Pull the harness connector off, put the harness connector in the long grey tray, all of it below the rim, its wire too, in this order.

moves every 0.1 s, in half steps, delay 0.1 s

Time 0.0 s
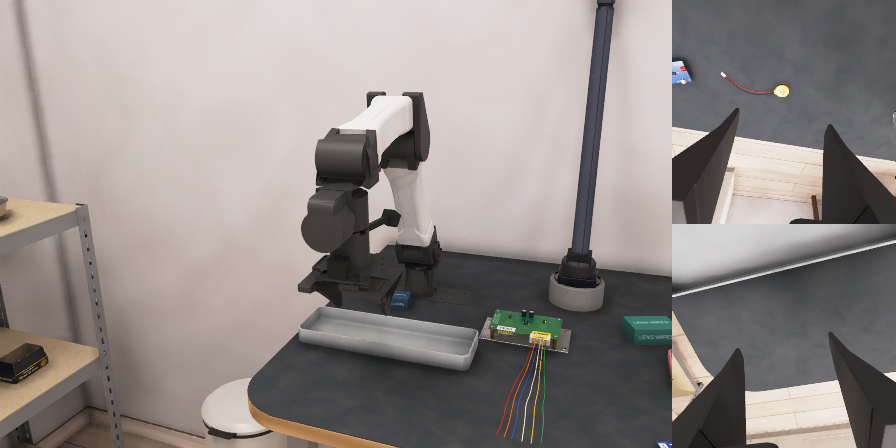C518 R507608468501600501592499460075 L642607408499600500592500461075

hold
R511500503
R528502506500500500495
R557506513
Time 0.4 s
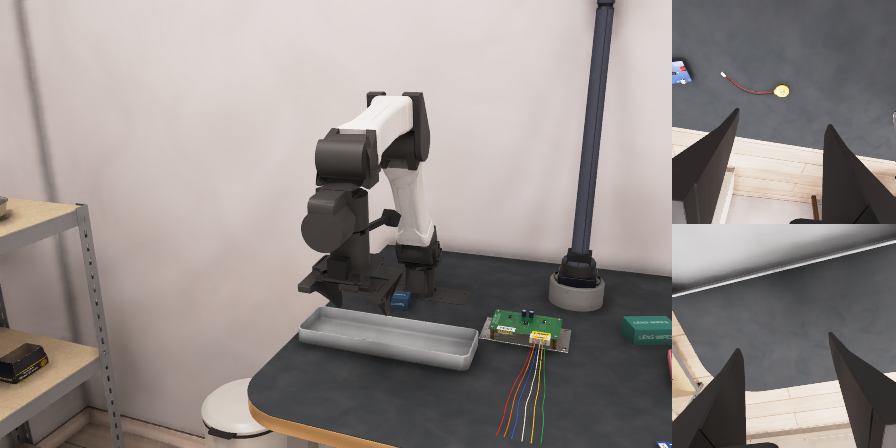C518 R507608467501600501592499460075 L642607408499600500592500461075

R588506516498500500497
R611506518
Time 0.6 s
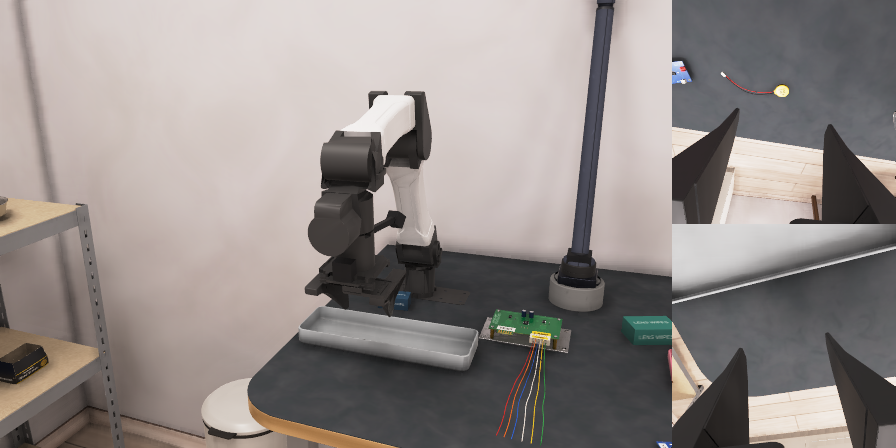C518 R511609468502600502592499460070 L642607408499600500592500461075

R625506521497500503497
R628506527
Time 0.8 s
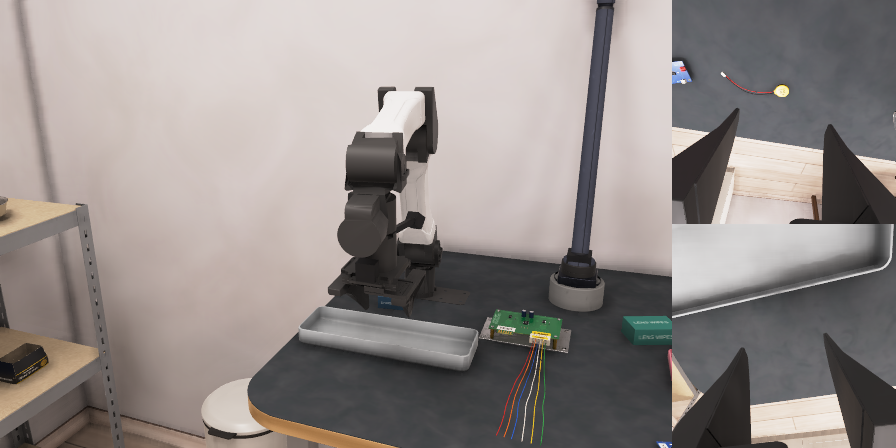C518 R520610470502600502592499460067 L642607408499600500592500461075

R628508529499500502496
R626508529
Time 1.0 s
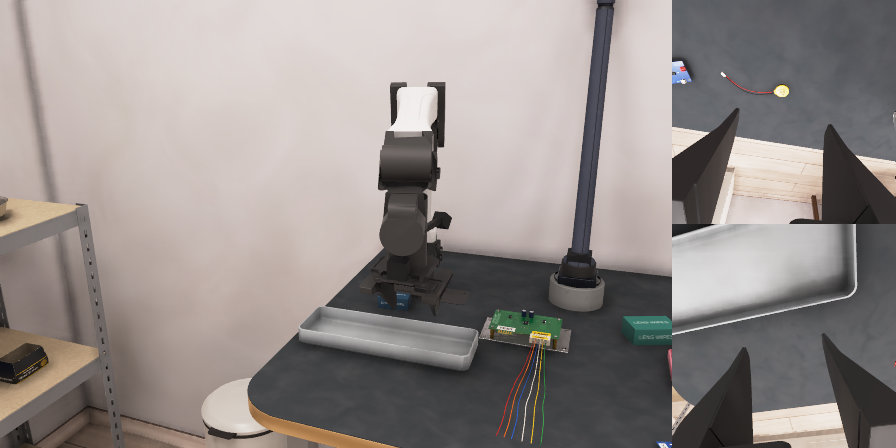C518 R531610471501600501592499460064 L642607408499600500592500461075

R626510529499500502497
R630508528
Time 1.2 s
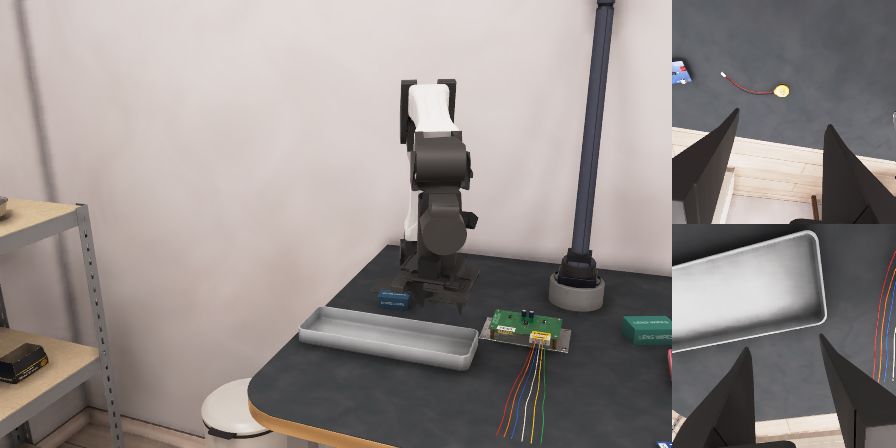C518 R542611473501600501592499460060 L642607408499600500592500461075

R630506526498500500497
R627508525
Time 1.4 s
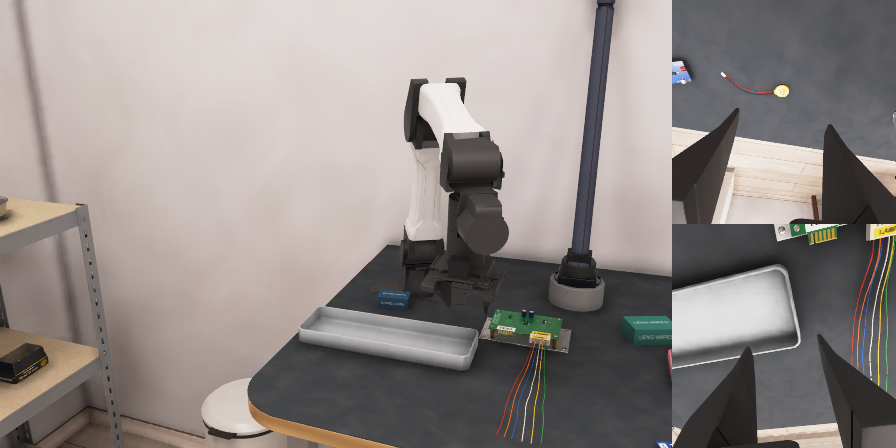C518 R553612476501600501592500460057 L642607408499600500592500461075

R617514525499500502500
R598528524
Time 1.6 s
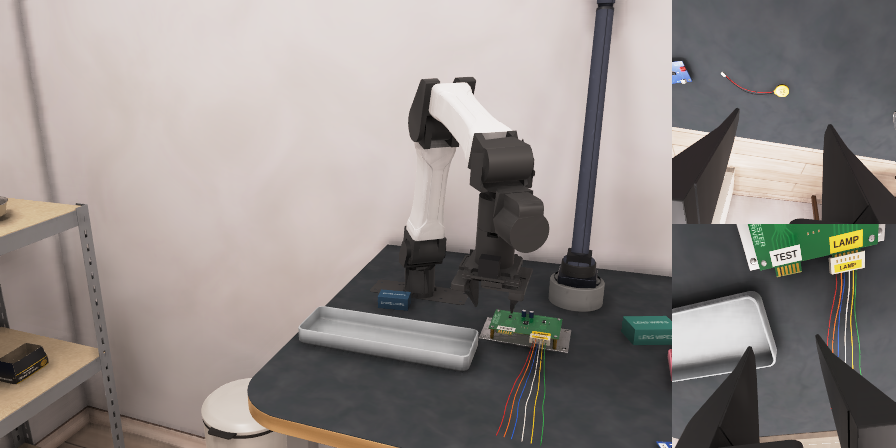C518 R565613477501600500592499460054 L642607408499600500592500461075

R574548517
R550558511
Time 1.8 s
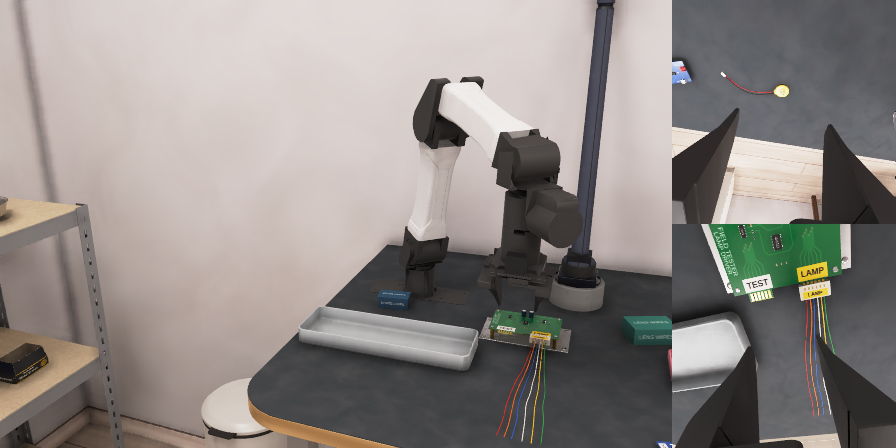C518 R574614479501600499592498460054 L642607408499600500592500461075

R526560506
R511546503
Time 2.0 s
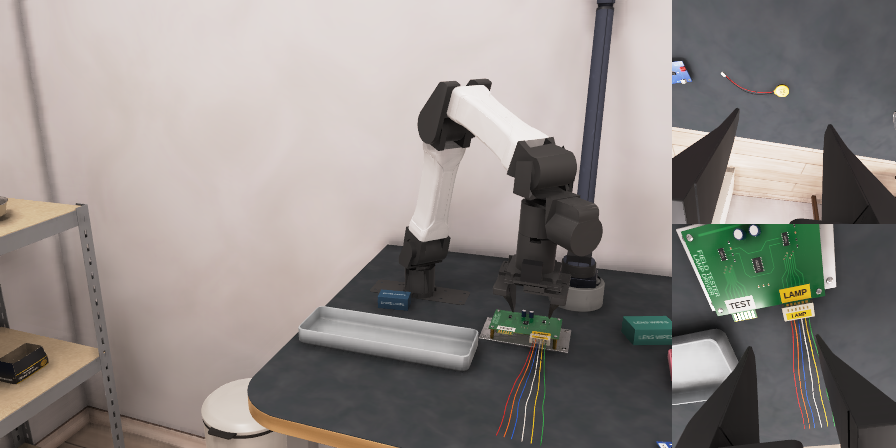C518 R579618480501600500592499460054 L642607408499600500592500461075

R502530501500500502500
hold
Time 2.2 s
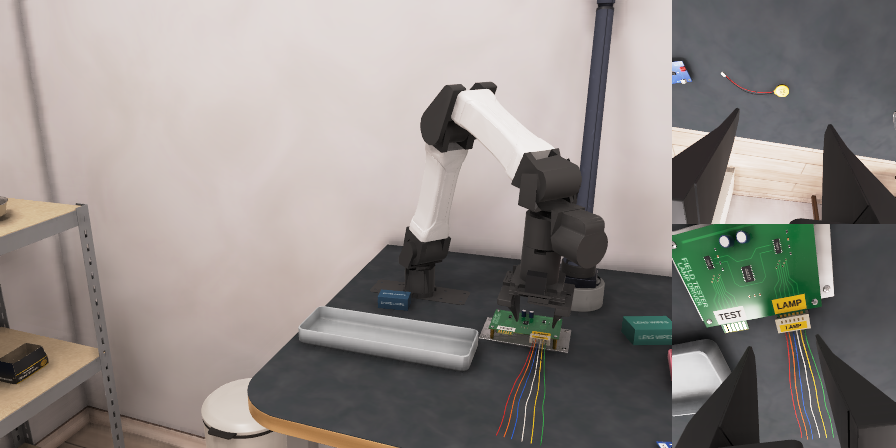C518 R581622480501600500592499460054 L642607408499600500592500461075

hold
R499512504501500504496
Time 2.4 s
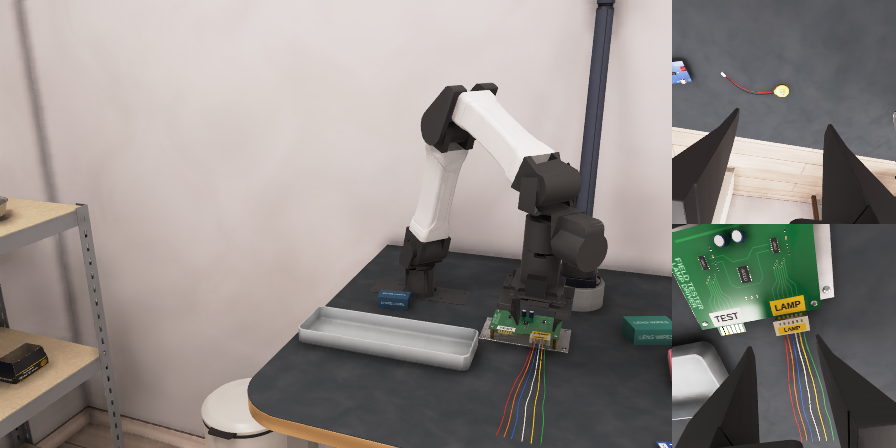C518 R581623479501600499592499460054 L642607408499600500592500461075

R501520506500500502500
R508528506500498500497
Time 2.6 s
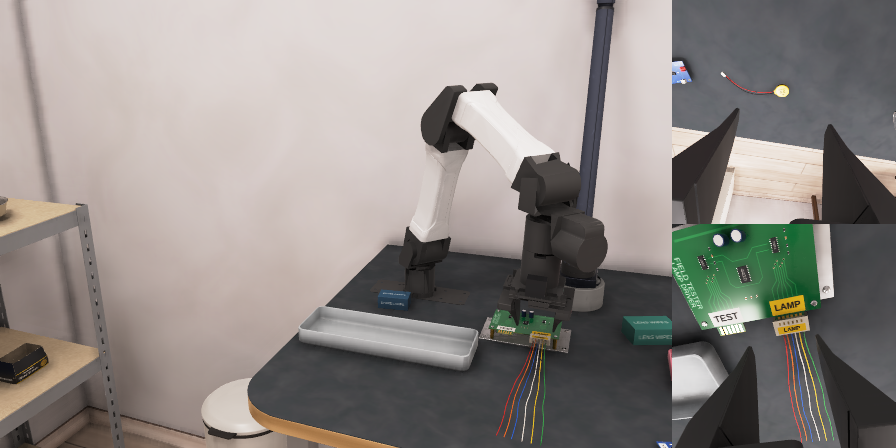C518 R581623480501600499592499460050 L642607408499600500592500460075

R512536505
R515538504500498498500
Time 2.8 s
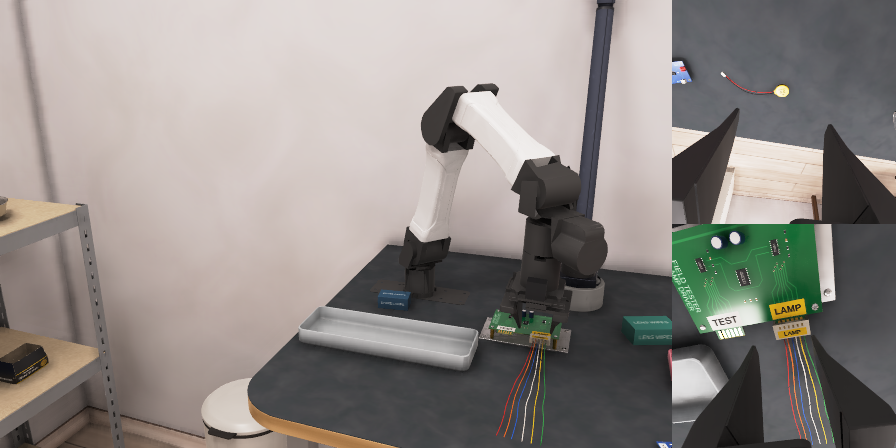C518 R581624480501600499592498461047 L642607408499600500592500461075

R514540507
R512536507501500498500
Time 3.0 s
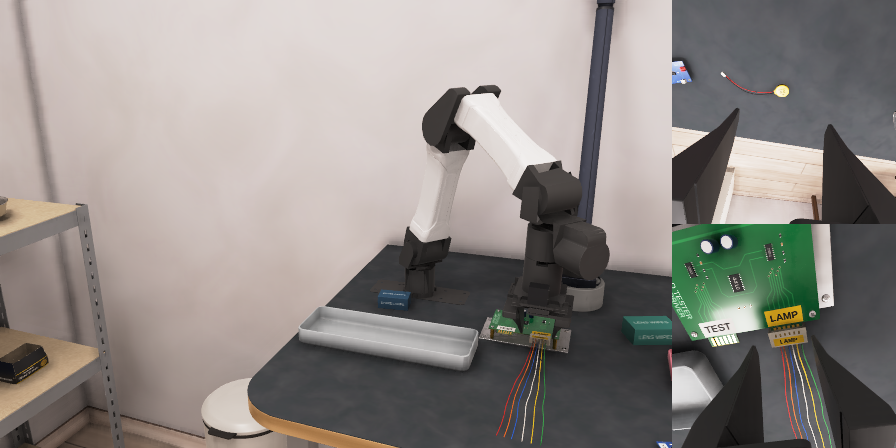C518 R582627480502600498592498461047 L642607408499600500592500461075

R508526508
R506516507502500500497
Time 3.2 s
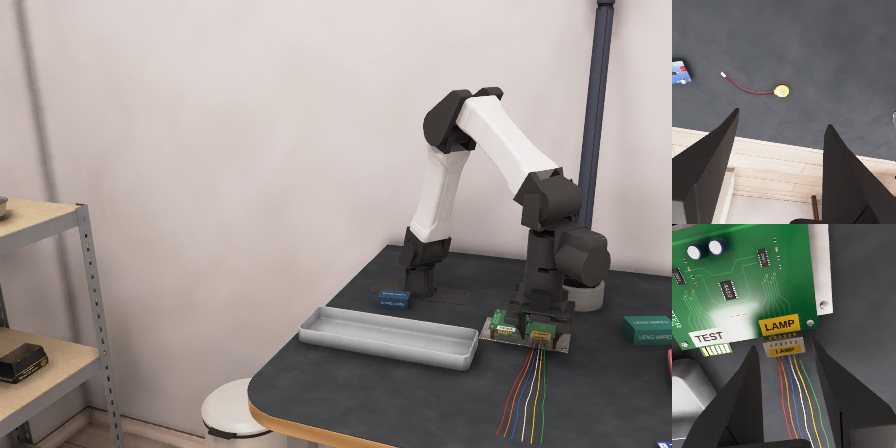C518 R583630480502600498592497462047 L642607408499600500592500461075

R504512507502500500497
hold
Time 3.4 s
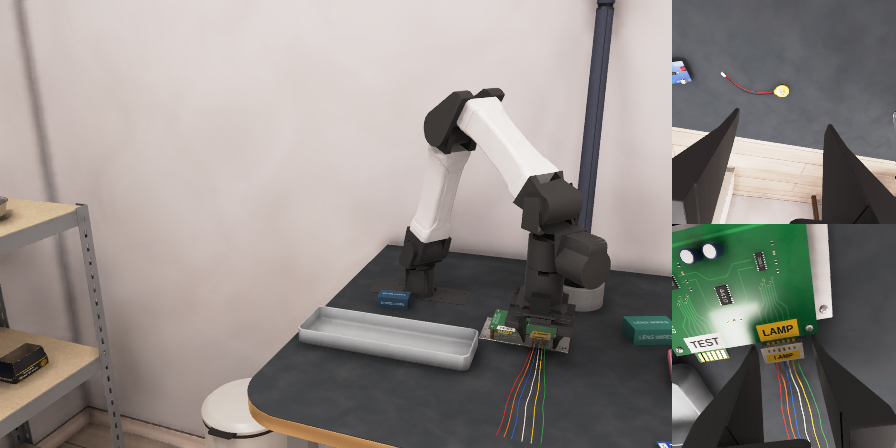C518 R584630480503600497592496462044 L642607408499600500592500461075

hold
hold
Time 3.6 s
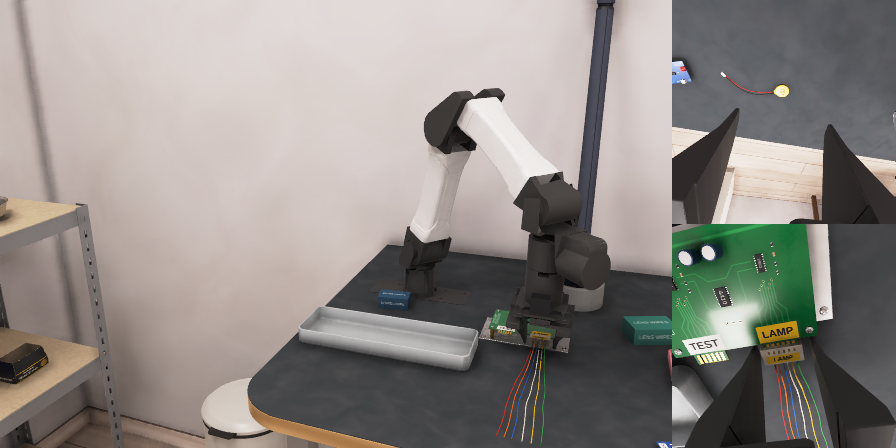C518 R584631480503600497592496462044 L642607408499600500592500461075

R503506505502500500460
R503506505502500500460
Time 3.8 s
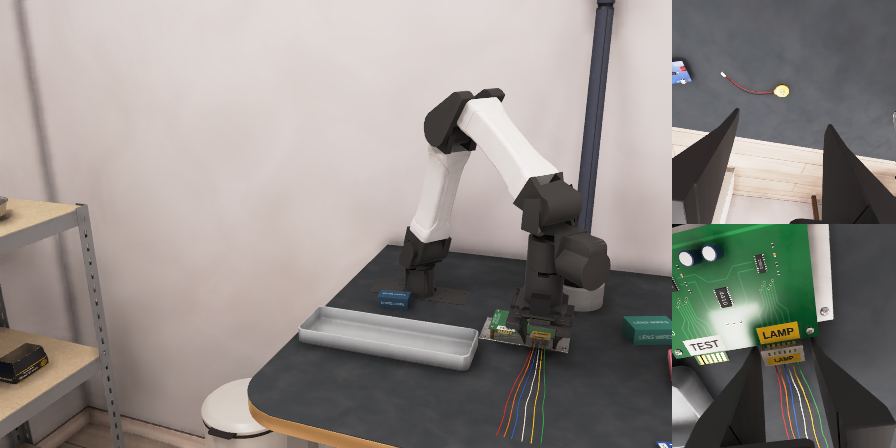C518 R584631480503600497592496462044 L642607408499600500592500461075

R503506505502500500490
R503506505502500500490
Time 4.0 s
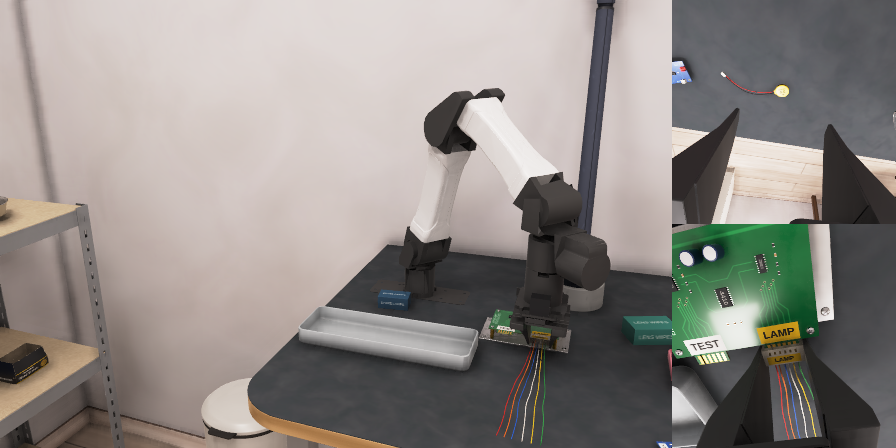C518 R582631479501600496592497461032 L642607408499600500592500461075

R502506501500500500490
R500504482492502500500
R498504459482504502500
R497500435472506503500
R492496409460508506500
R491492387450510506500
R488484365440512508500
R486480347432514508500
R481476330424516510500
R480470316420518511500
R480466307416520510500
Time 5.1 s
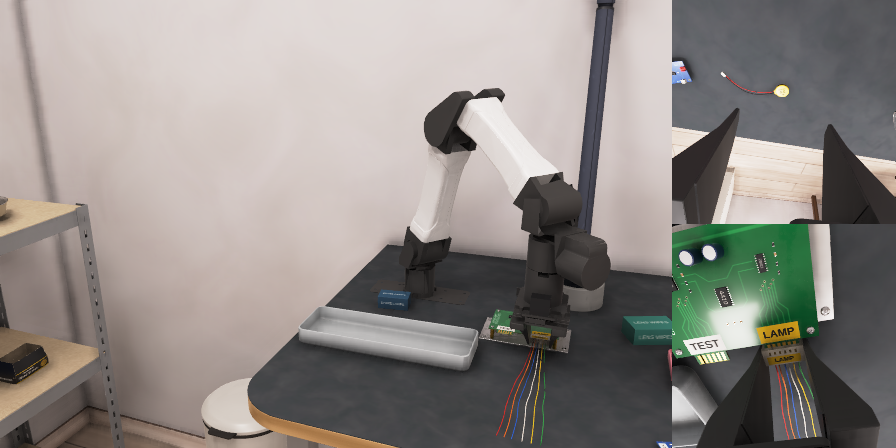C518 R582631479501600495592497461032 L642607408499600500592500461075

R480466305416520510500
hold
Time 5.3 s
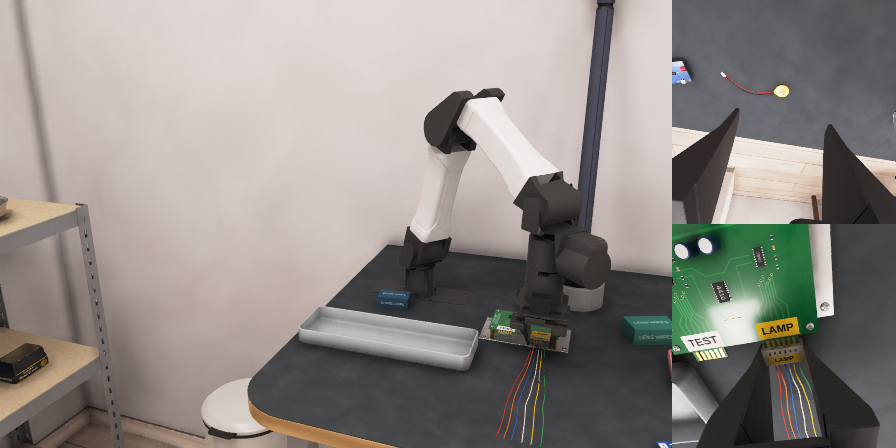C518 R581631475498599489592497460032 L642607408499600500592500461075

hold
hold
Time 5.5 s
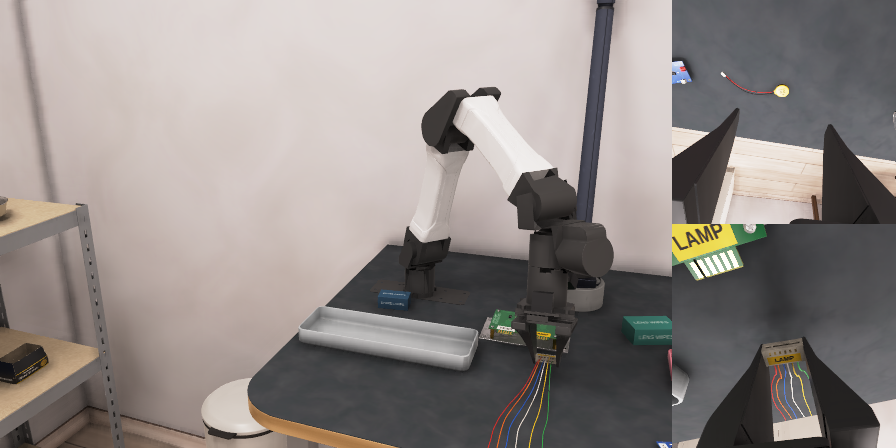C518 R579628459496594466589488456032 L642607408499600500592500461075

hold
hold
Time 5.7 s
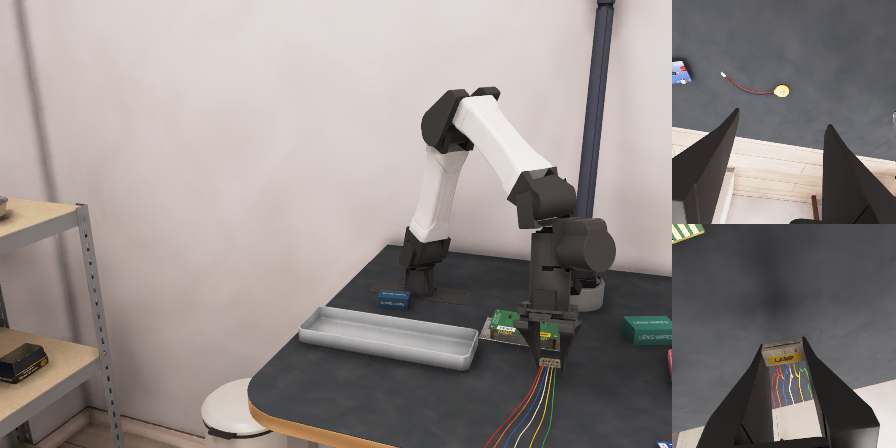C518 R580628456495592462589487456032 L642607408499600500592500461075

hold
R500466490493490506500
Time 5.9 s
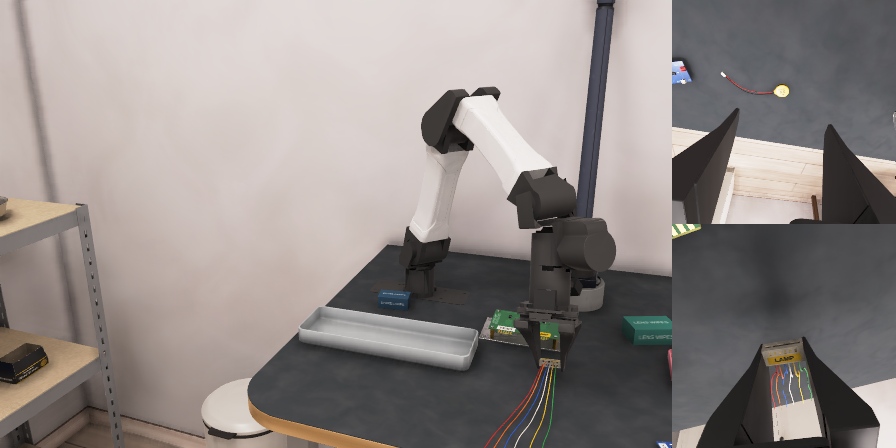C518 R579627456495592462589487456032 L642607408499600500592500461075

R500438492495476512500
R497406495494466516500
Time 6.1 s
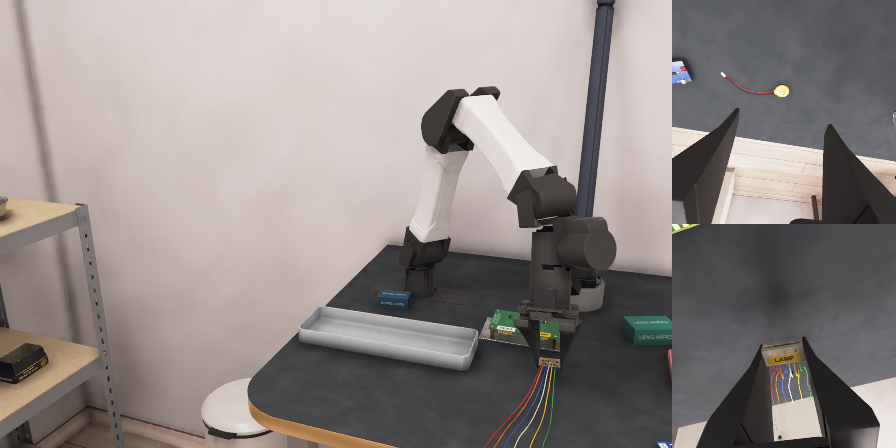C518 R579626456494592461591489459032 L642607408499600500592500461075

R495386497494460518500
R491378504494460518500
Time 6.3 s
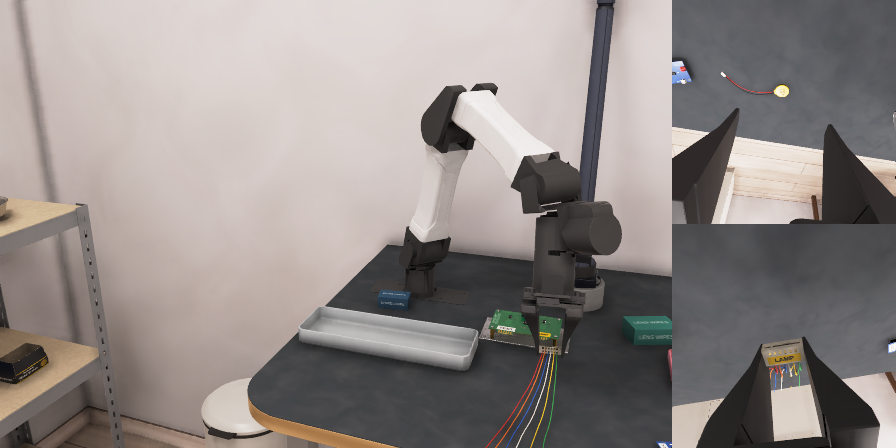C518 R579619455494592461595493469032 L642607408499600500592500461075

R486380512494460518500
R482386519496460517500
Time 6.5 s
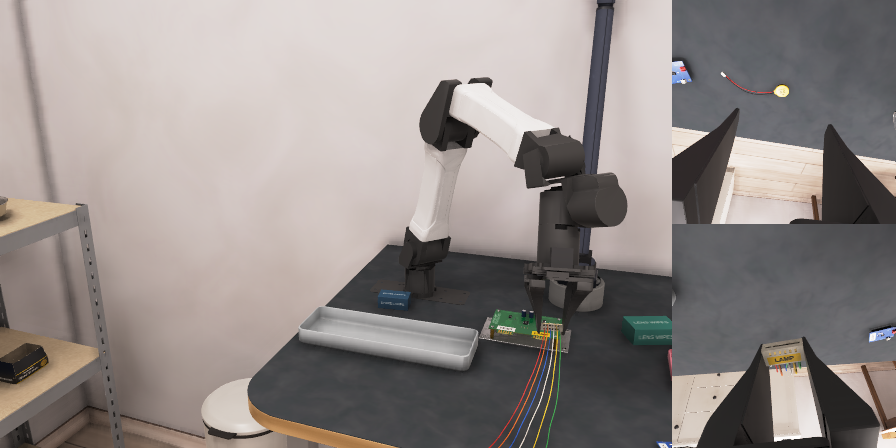C518 R578610456494591459598498480032 L642607408499600500592500461075

R479390524496460519500
R473394525496460519500
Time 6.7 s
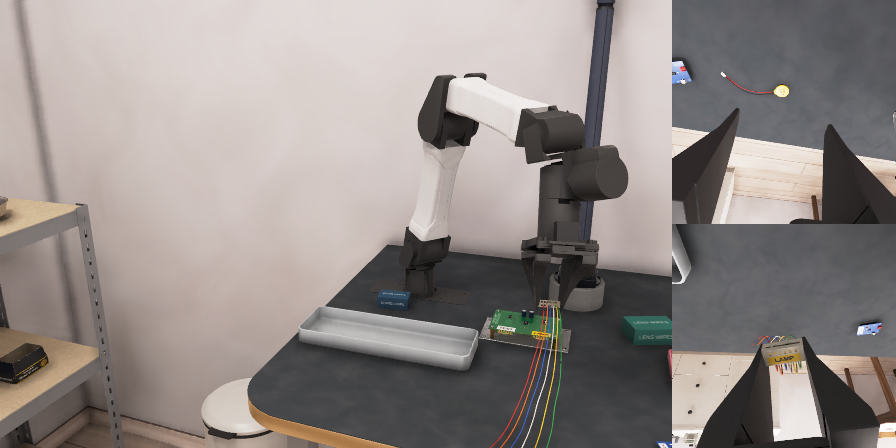C518 R576601457494591458600503492032 L642607408499600500592500461075

R468400528495460520500
R460408532495460520500
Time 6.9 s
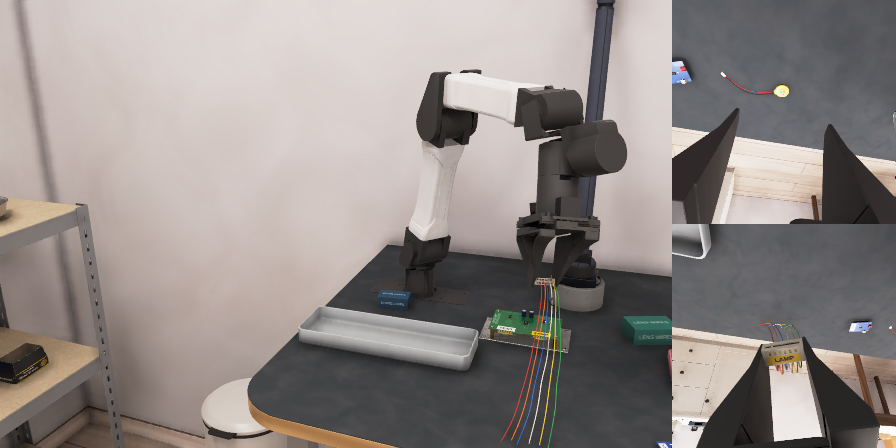C518 R574593460494590457600509504032 L642607408499600500592500461075

R453414536496462519500
R448422539496462519500
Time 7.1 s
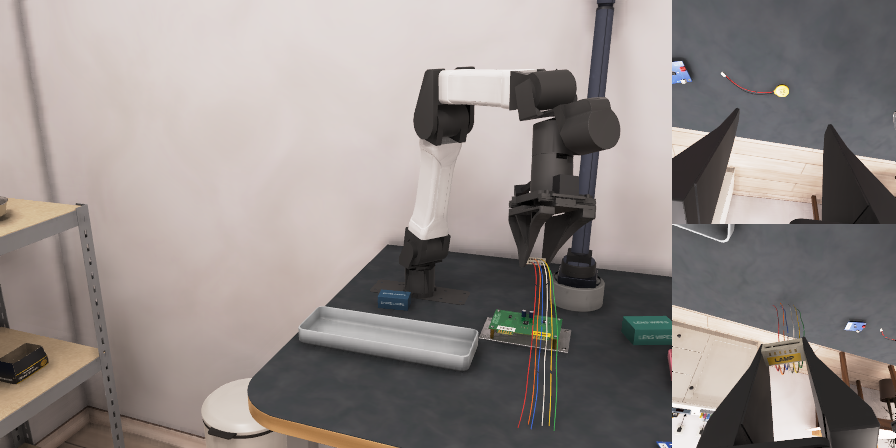C518 R571586462493590456598515515032 L642607408499600500592500461075

R442428543496460519500
R432434543496462519500
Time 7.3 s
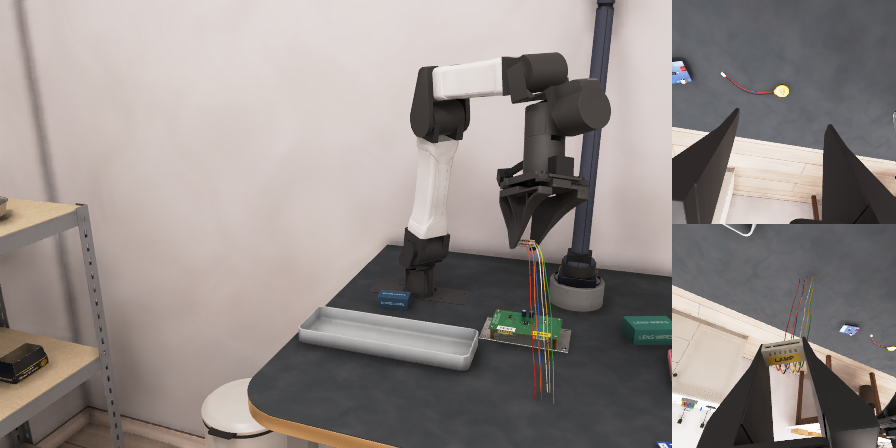C518 R567581466493589456594520527032 L642607408499600500592500461075

R426438543495462520500
R423444546496462519500
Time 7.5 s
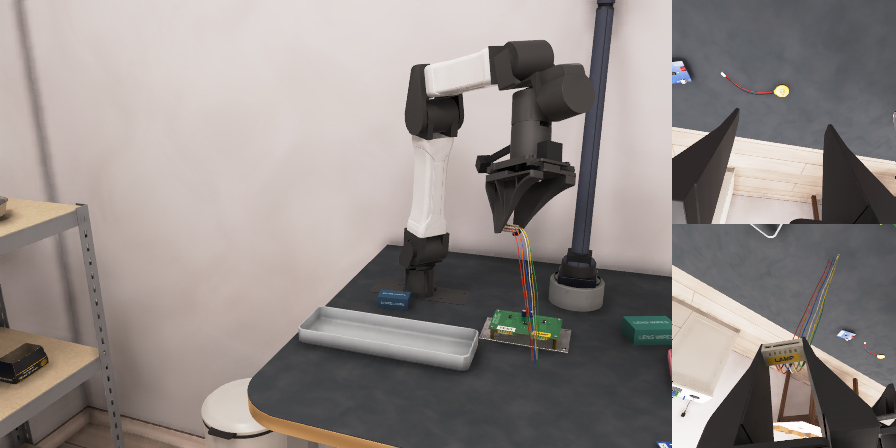C518 R561576469493589455589526537032 L642607408499600500592500461075

R419450548496462519500
R420464550501462520500
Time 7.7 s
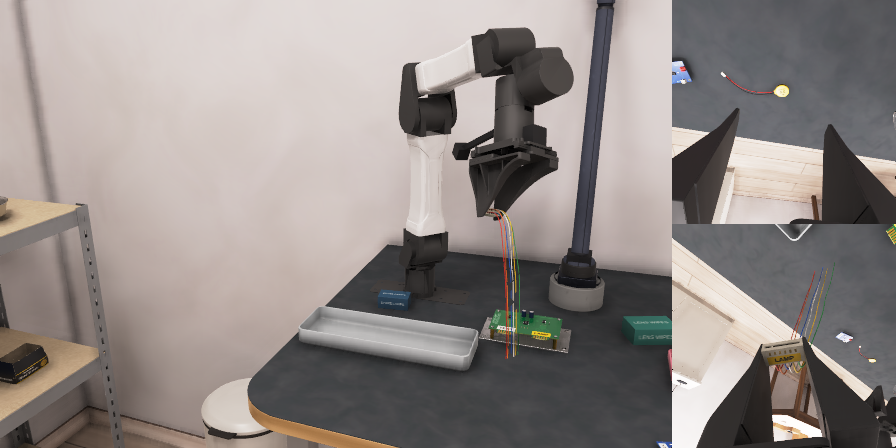C518 R554571472493587452583532546032 L642607408499600500592500461075

R421472548501462522500
R425480547501462522500
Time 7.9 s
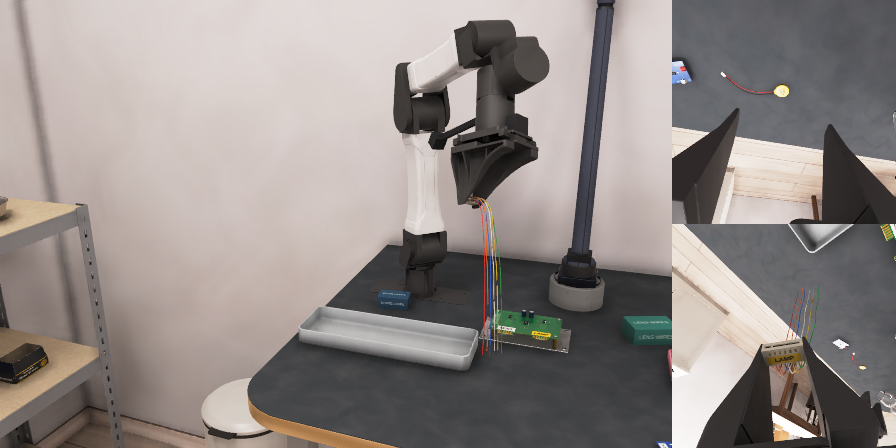C518 R547567476493587451575537555032 L642607408499600500592500461075

R429484546501462522500
R436490542501462522500
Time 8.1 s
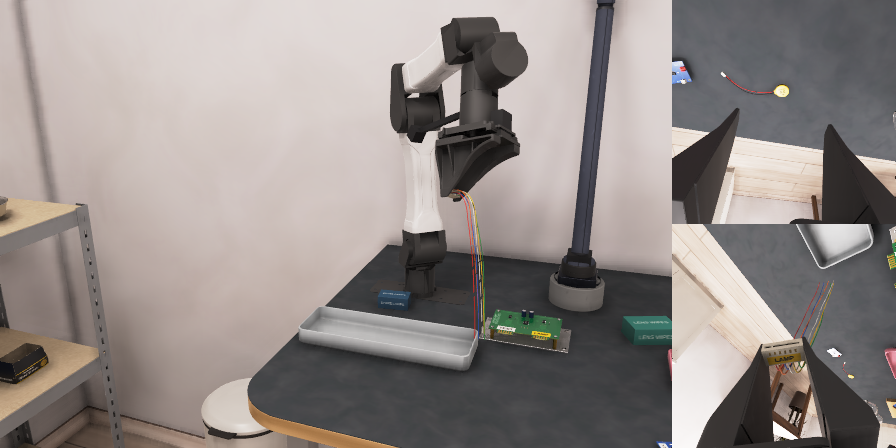C518 R541566480493586450565542563032 L642607408499600500592500461075

R447496536501462522500
R459500526501464522500
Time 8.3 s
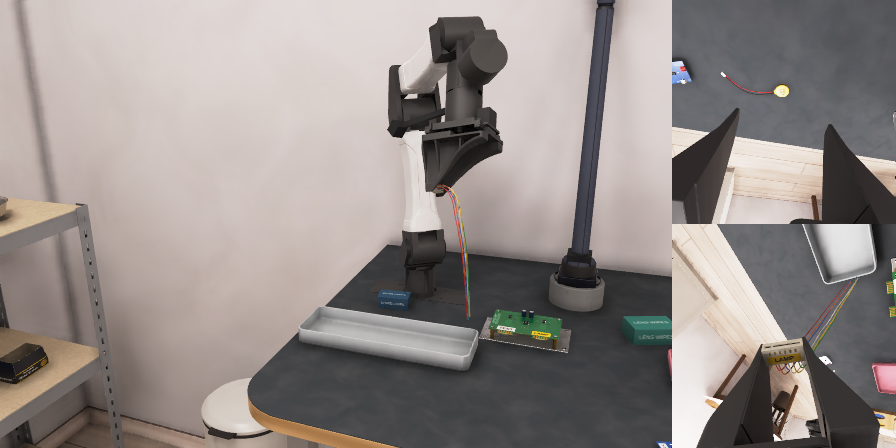C518 R536564483492586449555546570032 L642607408499600500592500461075

R471502517501466520500
R483502508499476513500
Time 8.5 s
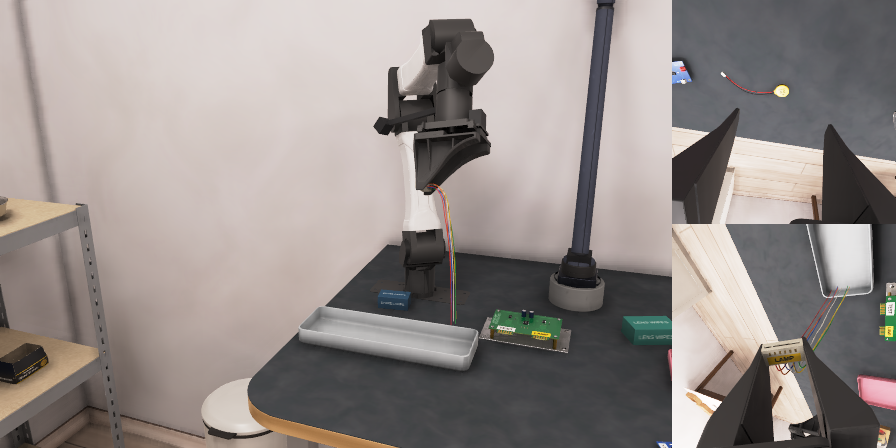C518 R532564485492586449544549575032 L642607408499600500592500461075

R493502504499486506500
R498500500
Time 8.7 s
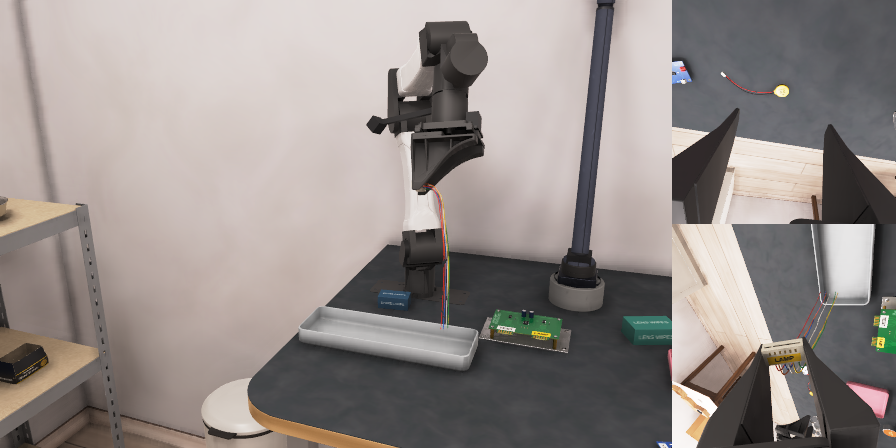C518 R531565486492585449537550578032 L642607408499600500592500461075

hold
hold
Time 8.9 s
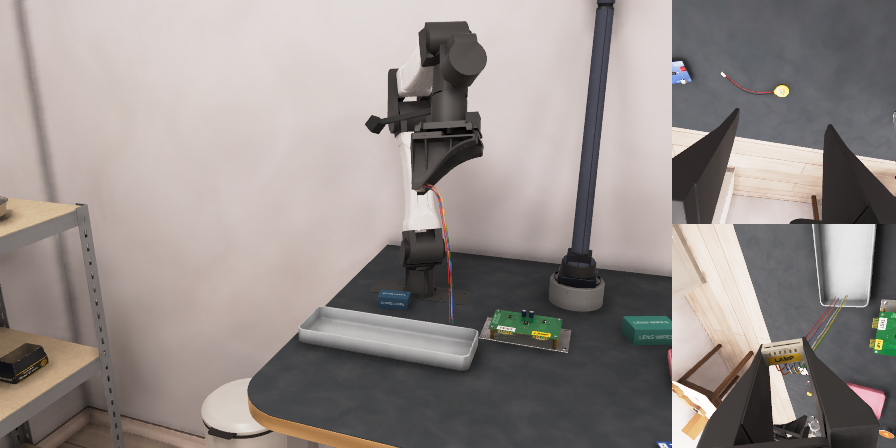C518 R531565486492585449535551579032 L642607408499600500592500461075

hold
hold
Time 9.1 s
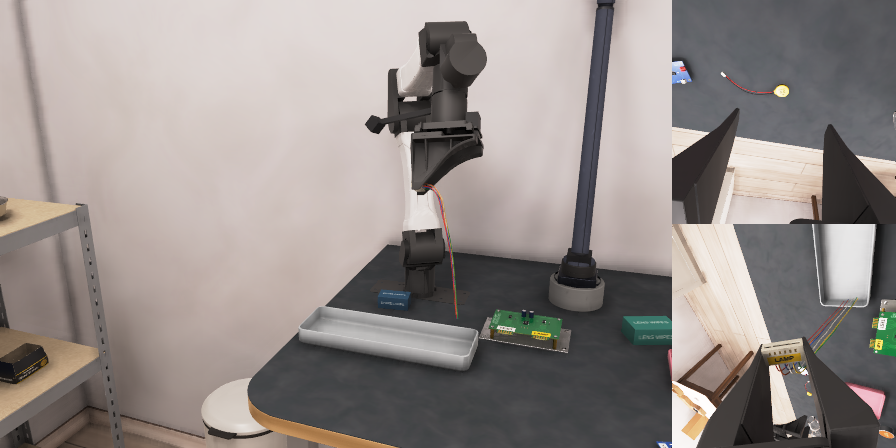C518 R531565486492585449535551579032 L642607408499600500592500461075

hold
hold
